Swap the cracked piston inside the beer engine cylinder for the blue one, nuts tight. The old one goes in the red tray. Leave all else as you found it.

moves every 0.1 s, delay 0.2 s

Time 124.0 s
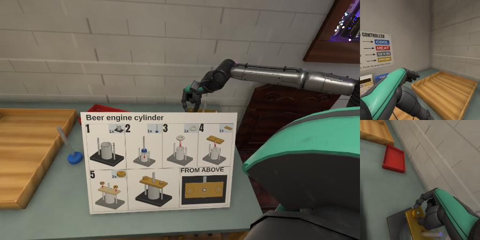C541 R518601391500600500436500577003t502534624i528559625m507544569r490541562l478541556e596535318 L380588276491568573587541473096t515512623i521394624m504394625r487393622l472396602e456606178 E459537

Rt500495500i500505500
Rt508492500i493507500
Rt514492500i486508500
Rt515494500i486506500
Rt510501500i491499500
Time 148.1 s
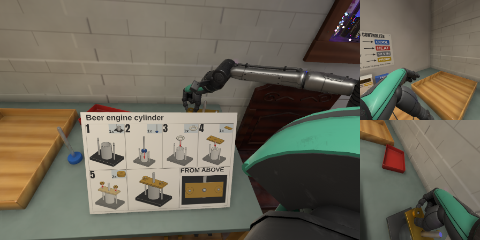C541 R518603387500600500436500577011t509529626i522564626m506545575r490541567l479540560e596537315 L380590271491568573587541473096t515512623i521394624m504394625r487393622l472396602e456608174 E459537

Ri500488497
Rt496503499i503499500
Rt495500499i504503500
Rt496499499i504504500
Rt501496500i499506500
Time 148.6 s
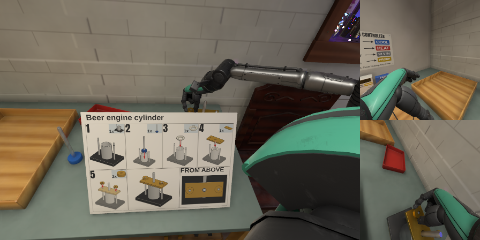C541 R518601391500600500436500577004t500533625i530559625m506545575r490541567l479540560e596535318 L380588276491568573587541473096t515512623i521394624m504394625r487393622l472396602e456606178 E459537

Rt509492500i491508500
Rt516491501i485508500
Rt515494500i485506500
Rt510500500i491499500
Rt504508499i497492499
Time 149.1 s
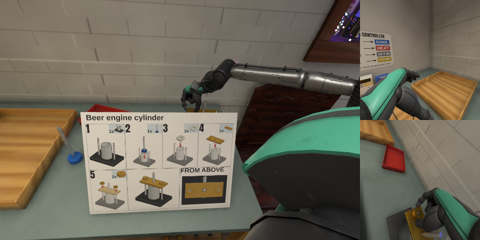C541 R518603387500600500436500577017t509525625i521569625m506545575r490541567l479540560e596537315 L380590271491568573587541473096t515512623i521394624m504394625r487393622l472396602e456608174 E459537

Rt502513498i501487498
Rt499512498i502488498
Rt498511498
Rt497511498i503489498
Rt496512498i504489497
